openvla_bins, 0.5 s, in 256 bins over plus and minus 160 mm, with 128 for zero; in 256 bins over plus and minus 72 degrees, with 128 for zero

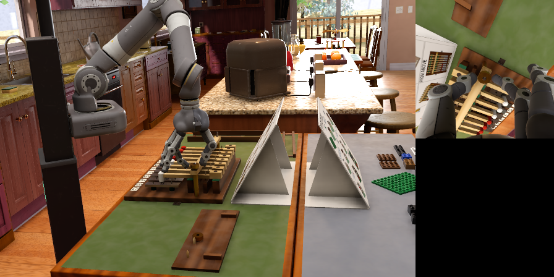R -44 72 1527, 6 96 27, -98 11 -18, 32, tips 0 -29 176, 30 99 175, 0 27 178, -30 98 175. Base. Camera 627, -6 -96 -27

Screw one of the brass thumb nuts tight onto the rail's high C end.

128 128 128 122 29 100 56 128 128 128 128 142 118 128 128 128 128 141 119 128 128 128
